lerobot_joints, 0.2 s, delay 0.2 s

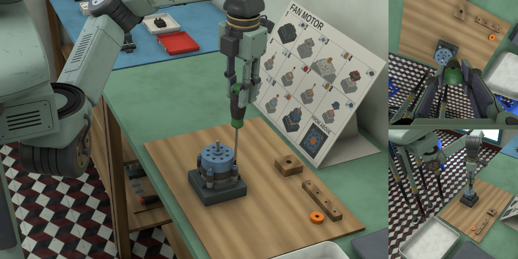R joints -57 113 58 108 56 110 -86, 601 -30 274, 0 0 -100, 37 -93 0, 31. Torso joints 600. Base. Camera 122 -944 864, 32 77 -55, 92 -38 0
{"j1.pos": -56.5, "j2.pos": 113.1, "j3.pos": 58.1, "j4.pos": 107.6, "j5.pos": 56.3, "j6.pos": 110.3, "j7.pos": -85.7, "grip.pos": 26, "t1.pos": 600.4, "forward.pos": 0.0, "left.pos": 0.0, "turn_left.pos": 0.0}

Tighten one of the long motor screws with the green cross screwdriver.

{"j1.pos": -55.5, "j2.pos": 111.4, "j3.pos": 57.6, "j4.pos": 107.7, "j5.pos": 57.0, "j6.pos": 111.2, "j7.pos": -36.6, "grip.pos": 18, "t1.pos": 601.5, "forward.pos": 0.1, "left.pos": -0.1, "turn_left.pos": 0.0}
